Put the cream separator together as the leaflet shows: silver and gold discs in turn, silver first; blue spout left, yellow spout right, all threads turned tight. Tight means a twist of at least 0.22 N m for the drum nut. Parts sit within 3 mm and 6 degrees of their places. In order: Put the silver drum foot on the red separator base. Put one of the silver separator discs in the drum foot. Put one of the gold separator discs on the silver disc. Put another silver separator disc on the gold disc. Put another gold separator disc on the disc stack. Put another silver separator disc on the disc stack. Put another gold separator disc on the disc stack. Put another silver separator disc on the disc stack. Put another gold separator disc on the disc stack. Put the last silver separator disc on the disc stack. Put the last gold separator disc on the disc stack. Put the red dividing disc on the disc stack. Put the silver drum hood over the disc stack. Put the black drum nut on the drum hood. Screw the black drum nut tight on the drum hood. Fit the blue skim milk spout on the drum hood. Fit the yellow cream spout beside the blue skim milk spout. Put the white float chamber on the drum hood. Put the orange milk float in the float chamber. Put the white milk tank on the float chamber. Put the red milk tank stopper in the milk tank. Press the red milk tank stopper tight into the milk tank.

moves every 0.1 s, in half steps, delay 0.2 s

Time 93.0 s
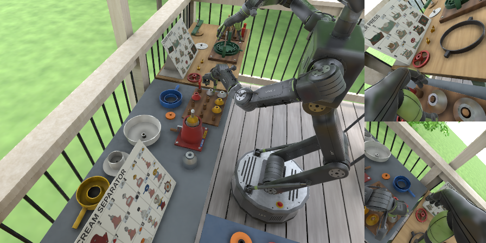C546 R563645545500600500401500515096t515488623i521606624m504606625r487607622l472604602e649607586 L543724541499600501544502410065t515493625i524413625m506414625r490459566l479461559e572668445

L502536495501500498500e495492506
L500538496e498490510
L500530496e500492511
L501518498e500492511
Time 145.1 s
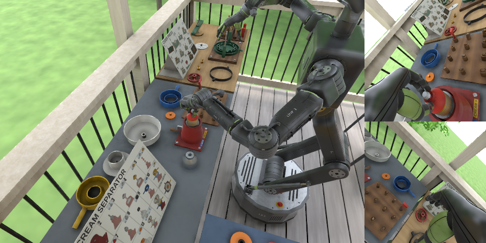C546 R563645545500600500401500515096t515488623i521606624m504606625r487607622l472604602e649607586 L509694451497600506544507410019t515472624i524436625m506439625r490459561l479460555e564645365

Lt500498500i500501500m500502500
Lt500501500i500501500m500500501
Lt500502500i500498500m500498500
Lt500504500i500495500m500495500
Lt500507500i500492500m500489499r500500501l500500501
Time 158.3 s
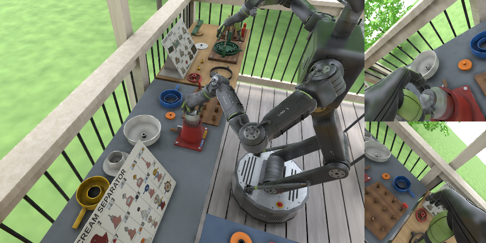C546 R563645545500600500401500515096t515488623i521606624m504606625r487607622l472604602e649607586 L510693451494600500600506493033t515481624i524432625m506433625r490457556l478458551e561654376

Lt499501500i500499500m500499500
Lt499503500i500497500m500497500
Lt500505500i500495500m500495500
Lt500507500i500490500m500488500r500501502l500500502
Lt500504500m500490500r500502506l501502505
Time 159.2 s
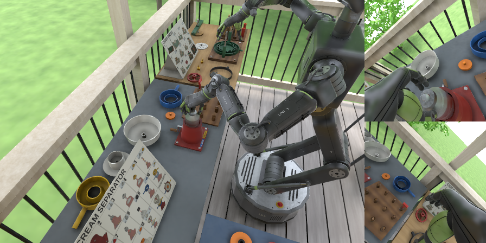C546 R563645545500600500401500515096t515488623i521606624m504606625r487607622l472604602e649607586 L510693451494600500600506493052t515488624i524421625m506421625r490459560l478460555e561654376

L503424499t500487500i500512500m500512500
L502414501i500512500r500499502
L500406500t500489500i500512500m501512500
L503406499t500497500i500505500m501505500
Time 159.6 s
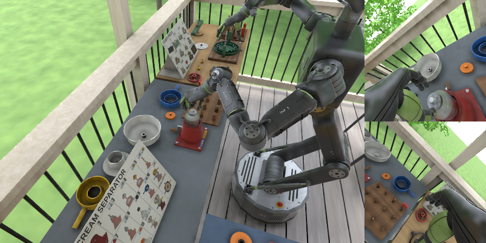C546 R563645545500600500401500515096t515488623i521606624m504606625r487607622l472604602e649607586 L510683451494600500600506493041t515481624i524425625m506425625r490460565l479461559e559651377

L503422499t500497500i500504500m500505500e483464510
L501442498t500499500m500501500
L501468498t500495499i499503499m500503499r500500499l500500499
Lt500499500i500501500m500501500r499500500l500500501
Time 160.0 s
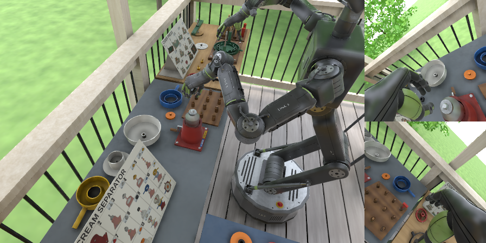C546 R563645545500600500401500515096t515488623i521606624m504606625r487607622l472604602e649607586 L510665451494600500600506493022t515472625i524436625m507436625r490460566l479461559e555643379

Lt500495498i500503499m500503499r500500499l500500499
Lt500499500i500499500m499500500r500500501l500500501
Lt500500501i500499500m500499500
Lt500502501
B501501502
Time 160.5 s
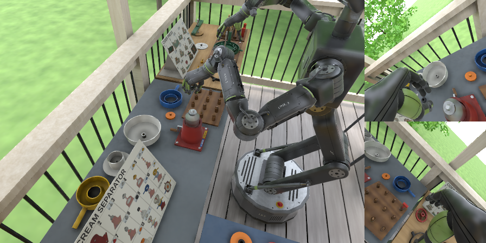C546 R563645545500600500401500515096t515488623i521606624m504606625r487607622l472604602e649607586 L510661451494600500600506493014t515468624i524438625m506438625r490460566l479461559e554641380

B503503510
B506506522
B510510534
B513514545
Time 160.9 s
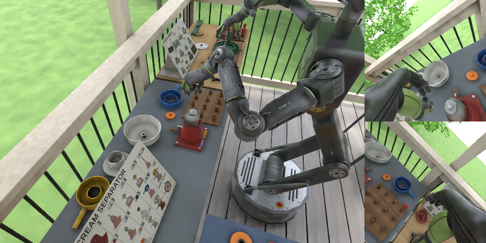C546 R561644543500600500401500513096t515488623i521606624m504606625r487607622l472604602e647607586 L509661448494600500600506495017t515469624i524437625m506437625r490460566l479461560e554642378

B516518555
B517520563
B519522569
B520524574
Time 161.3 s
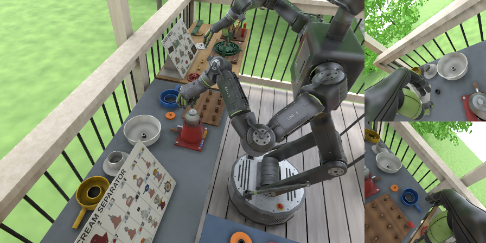C546 R541645525500600500400500499096t515488623i521606624m504606625r487607622l472604602e623607581 L503661423494600499599506510017t515469624i524437625m506437625r490460566l479461560e558642363

B521525576
B521525578
B521524576
B520523572
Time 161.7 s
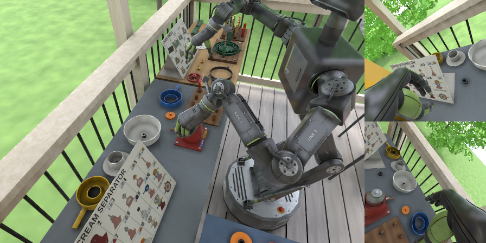C546 R517645491500600500403500476096t515488623i521606624m504606625r487607622l472604602e585607564 L503661384495600498595506531017t515469624i524437625m506437625r490460566l479461560e569642337

B518521567
B516519560
B514516552
B512513542
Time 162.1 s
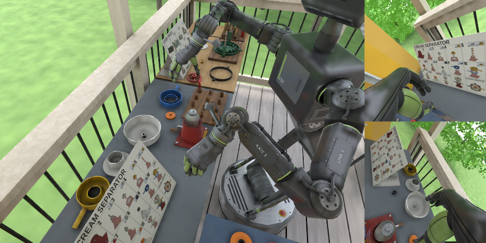C546 R501645454501600500410501456096t515488623i521606624m504606625r487607622l472604602e552607540 L510661346495600497586506551017t515469624i524437625m506437625r490460566l479461560e586641315

B509509530
B505505518
B502502507
hold
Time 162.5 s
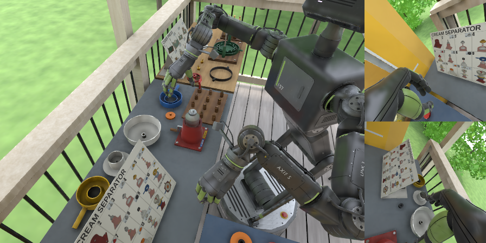C546 R496644433500600501416501446096t515488623i521606624m504606625r487607622l472604602e534607522 L518661327496600497579506560017t515469624i524437625m506437625r490460566l479461560e598641304

hold
hold
hold
hold
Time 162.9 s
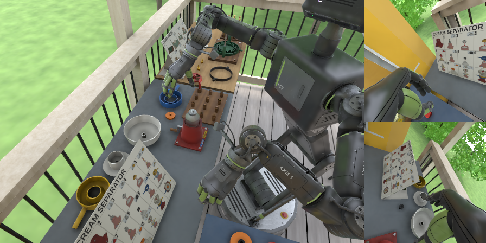C546 R496644433500600500416500446096t515488623i521606624m504606625r487607622l472604602e533607521 L518661327496600496579506561017t515469624i524437625m506437625r490460566l479461560e599641303

hold
hold
hold
hold
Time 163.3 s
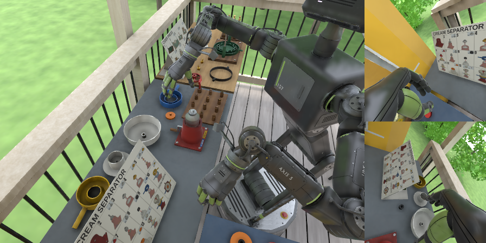C546 R496645433500600500416500446096t515488623i521606624m504606625r487607622l472604602e533607521 L518661327496600496579506561017t515469624i524437625m506437625r490460566l479461560e599642303

Ri501500500r500489501l500498501
Ri502500500m501500500r500458494l502476507
Rm502500500r502436467l506446496
Ri502500500m502500500r503448447l507438468
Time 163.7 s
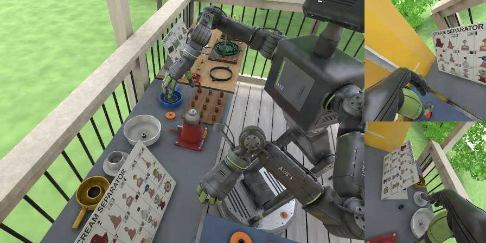C546 R496645433500600500416500446096t515488623i522605624m504606625r487600622l472603603e533607521 L518661327496600496579506561017t515469624i524437625m506437625r490460566l479461560e599642303

Rr502477454l504461454
Rr501497475l502488462
Rr500500493
Rt500501500i500499500m500499500r500499497
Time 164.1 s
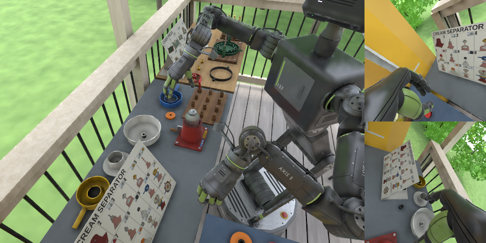C546 R496645433500600500416500446096t515488623i524605624m506606625r490540571l478538570e533607521 L518661327496600496579506561017t515469624i524437625m506437625r490460566l479461560e599642303

R494518495500502500500t500512501i500485501m500488500l500500498
R482548486500504500500r500500499
R471578476500508500500t500514501i500487500m500488500
R464596468500510500500t500512500i500489500m500488500
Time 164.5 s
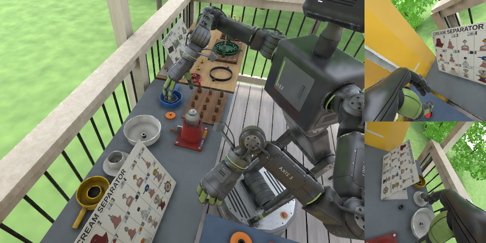C546 R495648432500600500415500447089t515494624i524596626m506600625r490540567l479539560e532607520 L518661327496600496579506561017t515469624i524437625m506437625r490460566l479461560e599641303

R460604467500512500500t500513500i500488500m500488500
R460606467499516502500t500513500i500490500m500488500e473544453
R460606467499518502500t500505500i500495500m500495500e475542447 Le500500500
R460608467499518502500t500503500i500497500m500495500e477546444
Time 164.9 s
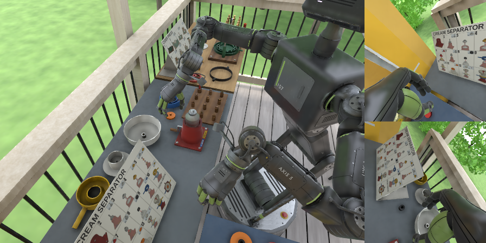C546 R486669425501600501412501453059t515510624i524581625m506585625r490540566l478539560e527615513 L518661327496600496579506561017t515469624i524437625m506437625r490460566l479461560e599642303

R460608467499518502500t500499500i500499500m500499500
R458606466499518502500t501514498i499492499m500492498r500500498l501500498
R458606466499518502500t500501500i500499500m500499500r500501500l501500500
R460608467499516502500t501517497i499492499m500491498r500500498l501500498
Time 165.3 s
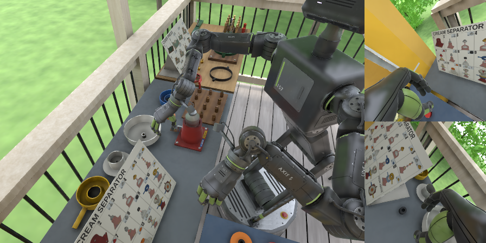C546 R477693418501600500406501465050t515514624i524577625m506579625r490540566l478539560e522626501 L518661327496600496579506561017t515469624i524437625m506437625r490460566l479461560e599642303

R460606467499516502500t499495501i500504501m500502501r500500501l500500501e502560422
R459604469499514502500e509560416
R465590471499510502500l500500501e514554421
R474570480499508502500e514544434
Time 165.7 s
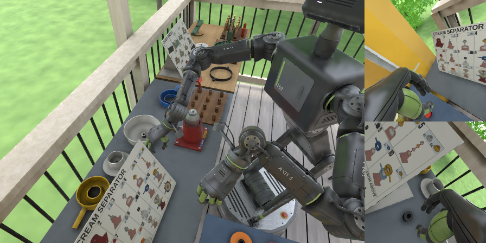C546 R468716411501600501403501476036t515523624i523574625m506575625r490540565l479539559e521639485 L518661327496600496579506561017t515469624i524437625m506437625r490460566l479461560e599642303

R483540488
R493514497
R497498501
hold
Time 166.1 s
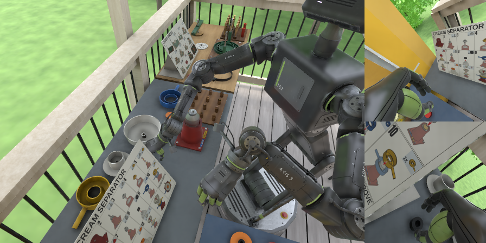C546 R463730407500600501402501480046t515516625i523577626m506578625r490540566l479539560e523648472 L518661327496600496579506561017t515469624i524437625m506437625r490460566l479461560e599642303

hold
R505502504
R509508509497502501500
R509516509
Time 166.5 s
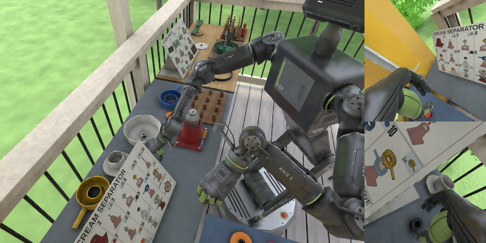C546 R463729407500600500402500480046t515516625i523577626m506578625r490540566l479539560e524649471 L518661327496600496579506561017t515469624i524437625m506437625r490460566l479461560e599642303

R507522508
R505522504
R503524503
R502520501
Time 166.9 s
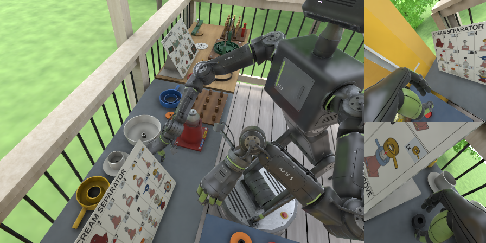C546 R464734408500600499402500481046t515516625i523577626m506578625r490540566l479539560e524651472 L518661327496600496579506561017t515469624i524437625m506437625r490460566l479461560e599642303

R502512501
hold
hold
hold
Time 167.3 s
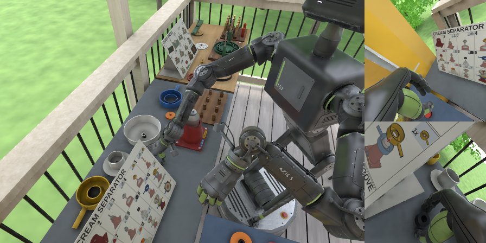C546 R464738408500600499402500481046t515516625i523577626m506578625r490540566l479539560e526653470 L518661327496600496579506561017t515469624i524437625m506437625r490460566l479461560e599642303

hold
Rt500507500i500494500m500495500
hold
Rt500507500i500493500m500495500
Rt500506500i500493500m500495500
Rt500505500i500493500m500495500
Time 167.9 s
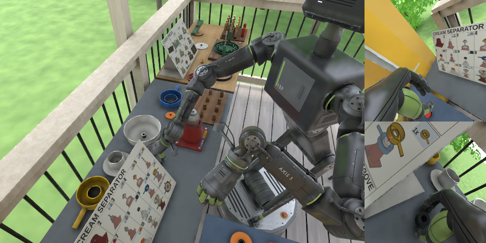C546 R464738408500600499402500481038t515521625i523573626m506574625r490540566l479539560e526654470 L518661327496600496579506561017t515469624i524437625m506437625r490460566l479461560e599642303

Rt500505500i500493500m500495500
Rt500500499i500498499m500495500
Rt501503499i500496499m500499500
Rt501511497i499493498m500497498r500500499l500500499
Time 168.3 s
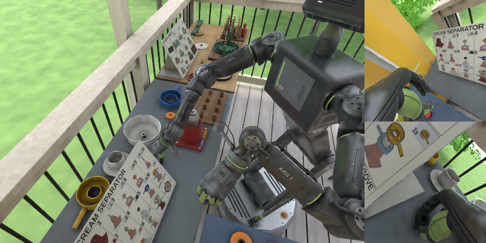C546 R464738408500600499402499481029t514525625i524567626m506569626r490540566l479539560e526654470 L518661327496600496579506561017t515469624i524437625m506437625r490460566l479461560e599642303

Rt502518496i499491498m500495498r500500497l500500497
Rt502521495i499489497m500493497l501500497
Rr500500497
Rr500500497l501501497
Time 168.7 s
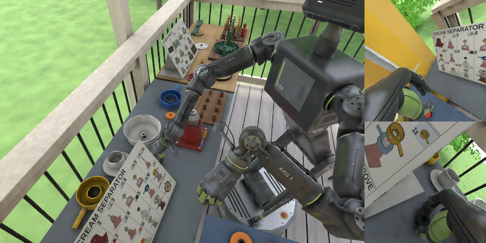C546 R464738408500600499402500481027t514525624i524566626m506567625r490540565l479539559e526654470 L518661327496600496579506561017t515469624i524437625m506437625r490460566l479461560e599642303

Ri498488497
Rr500500497
R503494503500498500500r500500497l500500498
R506474507500494500500
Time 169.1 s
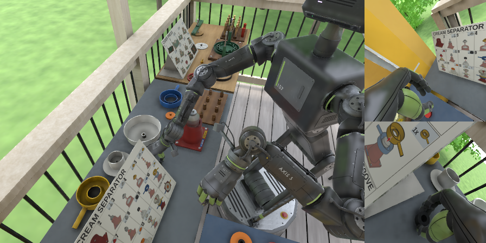C546 R464738408500600499402500481026t514526624i525566626m506567625r490540561l479540555e526654470 L518661327496600496579506561017t515469624i524437625m506437625r490460566l479461560e599642303

R513450515500486500500
R530426531500466500500r500501498l500501498e480446583
R545416546500446500500e486432610
R551418553498436499500e495426609
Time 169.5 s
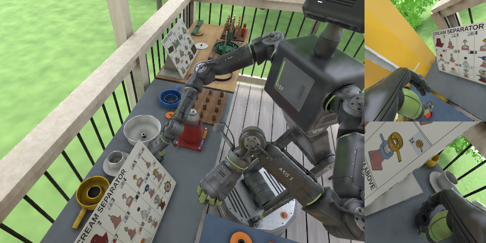C546 R465733409500600500403500476026t514526624i525566626m506567625r490540559l479540553e524651476 L518661327496600496579506561017t515469624i524437625m506437625r490460566l479461560e599642303

R551424551498434499500t503518495i498488496r499501499l500501499e501426590
R549432548500432500500e505422572
R547438543501432498500e507422553
R540444538501438498500r500502499e510440542
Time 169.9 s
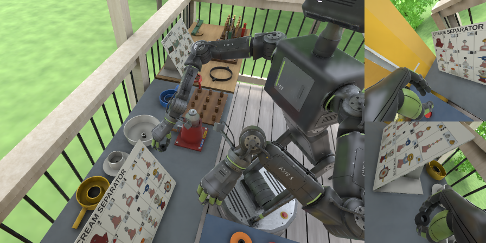C546 R475716419500600499422499438026t514526624i525566626m506567625r490541557l478541551e523635498 L518661327496600496579506561017t515469624i524437625m506437625r490460566l479461560e599641303

R535448533498444499500e517472545
R536450536498444499500e524500550
R543446541498438499500e527510552
R548438545498432499500e523506541
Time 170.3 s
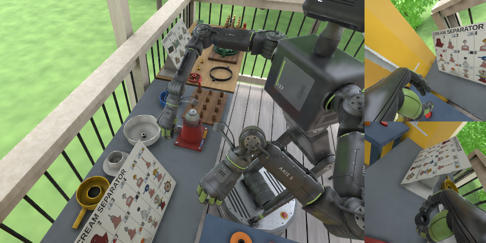C546 R484704427500600500458500409026t515526624i525566626m506567625r490543556l478542551e525623510 L518661327496600496579506561017t515469624i524437625m506437625r490460566l479461560e599641303

R550438549498430499500e520500533
R555436553498432499500
R562438558500436500500
R557452554500448500500
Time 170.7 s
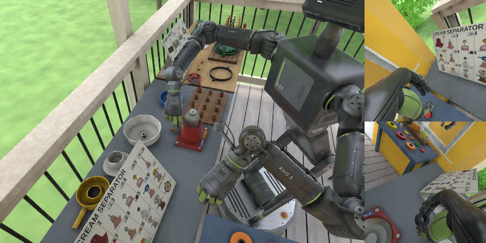C546 R493692437500600500504500400026t515526624i525566626m506567625r490543556l478542551e531624520 L518661327496600496579506561017t515469624i524437625m506437625r490460566l479461560e599641303

R543476541501464498500
R526496525501480498500
R512500512
hold
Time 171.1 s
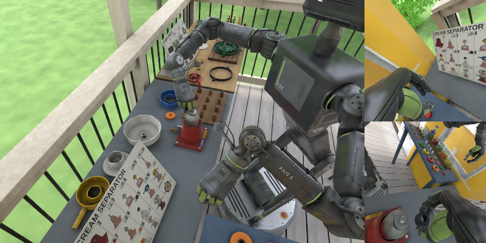C546 R505683448499600500541500409026t515526624i525566626m506567625r490543556l478542551e536622527 L518661327496600496579506561017t515469624i524437625m506437625r490460566l479461560e599641303

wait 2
R503498499
hold
R503498497
hold
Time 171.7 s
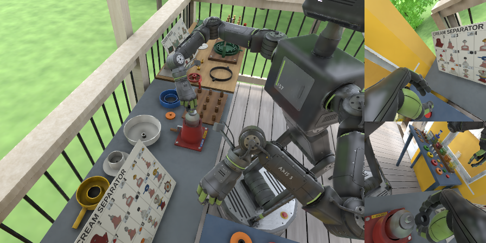C546 R506683449500600500544500410026t515526624i525566626m506567625r490543556l478542551e537622528 L518661327496600496579506561017t515469624i524437625m506437625r490460566l479461560e599641303

hold
hold
R519502517t504519495m500494498
R532504532
R525508527
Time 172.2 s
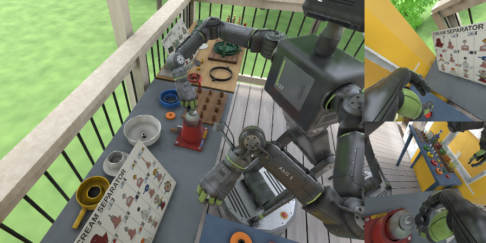C546 R506683449500600500544500410026t515526624i525566626m506567625r490543556l478542551e537622527 L518661327496600496579506561017t515469624i524437625m506437625r490460566l479461560e599641303

R509508509
R502506501
hold
hold
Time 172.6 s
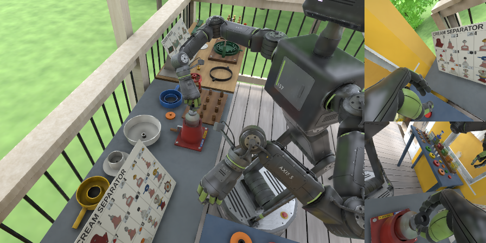C546 R511685453500600500544500410026t516526625i525566626m506567625r490543556l478542551e541623532 L518661327496600496579506561017t515469624i524437625m506437625r490460566l479461560e599641303

hold
hold
hold
hold
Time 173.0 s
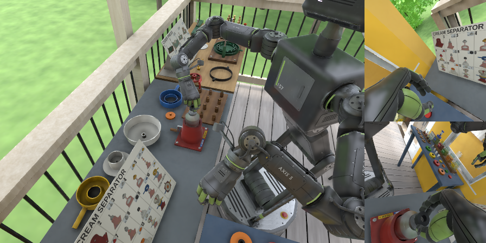C546 R510686453500600500544500410026t516526625i525566626m506567625r490543556l478542551e541623532 L518661327496600496579506561017t515469624i524437625m506437625r490460566l479461560e599641303

R501500498
R501504498
R502508501
R502508501
R502508501
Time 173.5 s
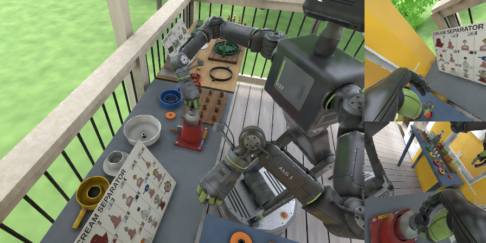C546 R510686453500600500544500410026t516526625i525566626m506567625r490543556l478542551e541623532 L518661327496600496579506561017t515469624i524437625m506437625r490460566l479461560e599641303

R503506499t502519494i497487496
hold
R502498501
hold
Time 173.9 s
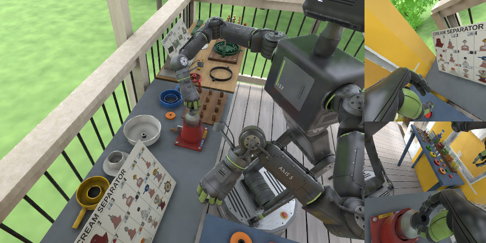C546 R510688453500600500544500410025t516527624i524566626m506567625r490543556l478542551e540624531 L518661327496600496579506561017t515469624i524437625m506437625r490460566l479461560e599641303

hold
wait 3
R502498501500538500500t502520495i498486496
R502498501502576501500t502521494m500493498
R504498502502586501500
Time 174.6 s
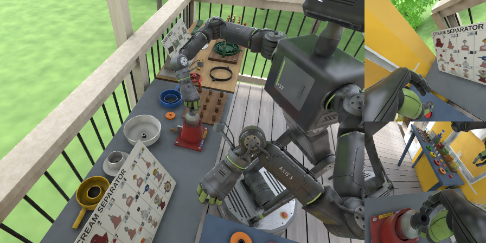C546 R510688453500600500544500410025t515527624i524567626m506567625r490543556l478542551e540624531 L518661327496600496579506561017t515469624i524437625m506437625r490460566l479461560e599641303

R504500502500580500500i498485496
R501500503500576500500
R502500501501572498500
R502502501501570498500
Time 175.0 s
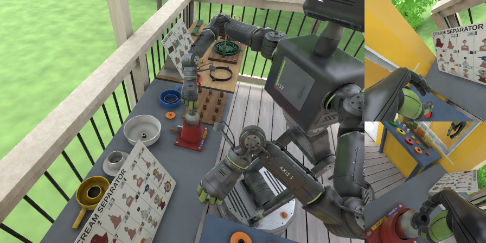C546 R510688453500600500488500401025t514527624i524566626m506567625r490543556l478542551e549623539 L518661327496600496579506561017t515469624i524437625m506437625r490460566l479461560e599641303

R501502503502570501500
R501502503502572501500
R501502503502574501500
R501502503503582499500
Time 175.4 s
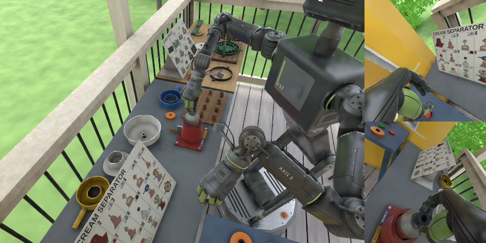C546 R511688453500600500440500420025t514527624i524566626m506567625r490543556l478542551e553623542 L518661327496600496579506561017t515469624i524437625m506437625r490460566l479461560e599641303

R499502502503594499500
R499502502502602501500e427518432
R501502503502604501500
R501502503503592499500t502511498i498493498m500496499
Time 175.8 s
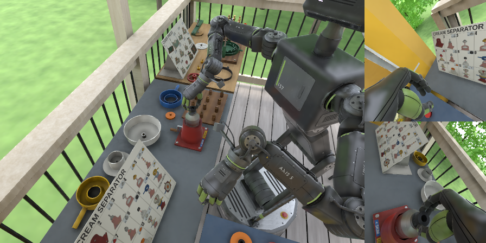C546 R510687453500600500405500468025t514527624i524566626m506567625r490543556l478542551e546626536 L518661327496600496579506561017t515469624i524437625m506437625r490460566l479461560e599641303

R503502503503570499500t501500500i500501500m500500499
R503500503503544499500t500498500i500502500m500502500
R503500503503520499500t500496500i500504500m500504500
R503500503503506499500t500494499i500508499m500507500r500499502l500499501
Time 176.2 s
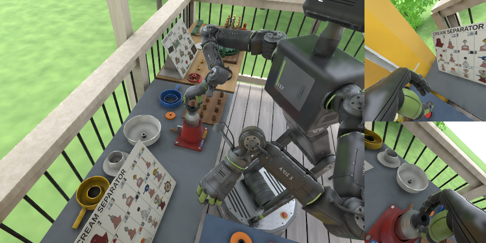C546 R510687453499600499405499532027t514526625i524566626m506567625r490543556l478542551e533630522 L518661327496600496579506561017t515469624i524437625m506437625r490460566l479461560e599641303

Rt501495499m500504500r500497503l501497503
Rt501497500i500504500r500498506l500499504
R503498499501478498500t501500500i499500500r500499504l500499503
R504496495501442498500r500500503l500501504
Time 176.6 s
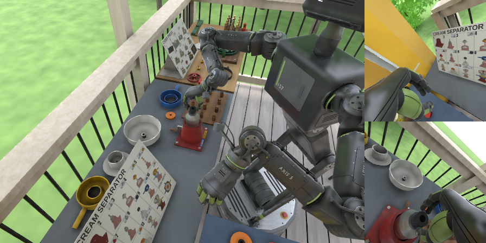C546 R510688453499600500409499541039t514520624i524574625m506573625r490542557l478541552e532632519 L518661327496600496579506561017t515469624i524437625m506437625r490460566l479461560e599641303

R505496498500412500500r500500502l501499504e552470574
R504496502498396499500i500499500r500500502l501499504
R503496503498394499500r500500502
R501496503497404501500r500500502e561472556
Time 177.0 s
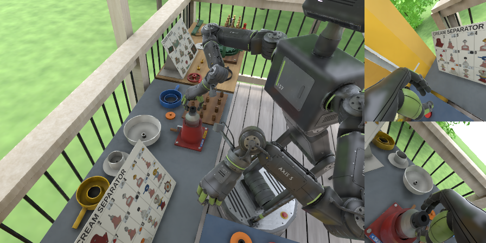C546 R511688452500600501400500504039t515520624i523574625m506573625r490540562l478540557e537628528 L518661327496600496579506561017t515469624i524437625m506437625r490460566l479461560e599641303

R500498500497416501500r500500502
R500496500498422499500r500500502
R502496501496428498500
R500496500496430500500
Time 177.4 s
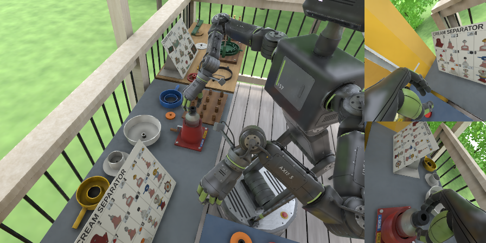C546 R511688453500600501422501438039t515520624i524573625m506573625r490540565l479539559e550623540 L518661327496600496579506561017t515469624i524437625m506437625r490460566l479461560e599641303

R499498502497430501500
R500496500499430502500
R503496499500428500500
R503496499498424499500t500502501i500497500m500499501
